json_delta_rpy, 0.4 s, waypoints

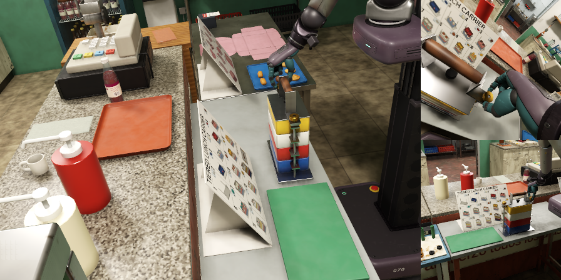R 441 71 249, 0 0 -100, 100 -3 0, 15, tips 15 25 124, 17 65 126, 6 45 63, -10 42 56, -22 42 51. Base. Camera 688 1254 872, 1 -83 -56, -99 7 -13

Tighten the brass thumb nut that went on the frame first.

{"arm": {"position": {"x": 0.3, "y": -0.9, "z": 0.4}, "rotation": {"roll": 0.0, "pitch": 0.0, "yaw": -0.2}, "grip": 0.23, "thumb": {"thumb_x": -0.4, "thumb_y": -3.7, "thumb_z": 0.0}, "index": {"index_x": -1.0, "index_y": 7.4, "index_z": 0.0}, "middle": {"middle_x": 0.0, "middle_y": -1.4, "middle_z": 8.1}, "ring": {"ring_x": 0.0, "ring_y": -0.1, "ring_z": 5.7}, "little": {"little_x": 1.0, "little_y": -2.3, "little_z": 5.8}}, "base": {"forward": 0.1, "left": -0.2, "turn_left": 0.0}}
